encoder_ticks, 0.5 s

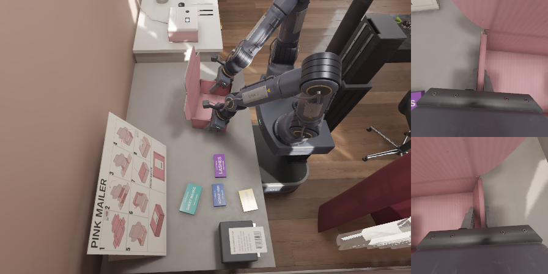R joints -71 30 -43 127 -46 23 82, 411 -77 39, 51 -8 -86, -18 -98 -1, 23. L joints -22 20 -10 126 -60 17 54, 446 138 20, 47 -10 -88, -19 -98 1, 9. Torso joints 366. Base. Camera 484 699 878, -3 -51 -86, -100 4 1
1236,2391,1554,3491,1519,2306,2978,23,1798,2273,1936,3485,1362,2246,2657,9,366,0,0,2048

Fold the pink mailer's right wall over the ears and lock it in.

1233,2396,1539,3505,1504,2289,2986,9,1786,2271,1914,3492,1328,2223,2690,0,365,0,0,2048
